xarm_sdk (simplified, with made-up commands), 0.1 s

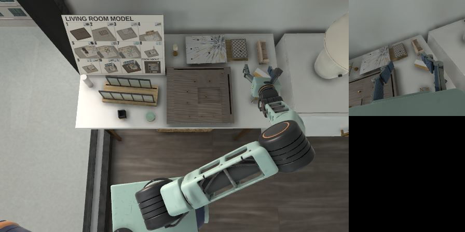R 517 -464 154, 79 -17 -60, -21 -98 0, 92. Base. Camera 70 -48 1172, 26 -3 -96, -12 -99 0
arm.set_servo_cartesian([516.6, -463.8, 153.6, -179.7, -53.4, -12.3])
arm.set_gripper_position(565)
base.move(0.0, 0.0, 0.0)

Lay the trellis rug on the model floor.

arm.set_servo_cartesian([570.9, -462.5, 126.7, -179.8, -49.4, -9.7])
base.move(-0.2, 0.2, 0.0)
